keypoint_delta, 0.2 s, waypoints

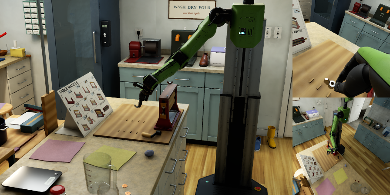R -40 756 1978, -26 96 6, 3 -5 100, 0, tips 17 42 124, 18 54 126, 6 45 63, -10 43 55. Base. Camera 889, 0 34 94, 100 1 0

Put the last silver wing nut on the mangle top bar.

R500500502499499492499499501t504516494i501483493m500500500r500499501 B500500541
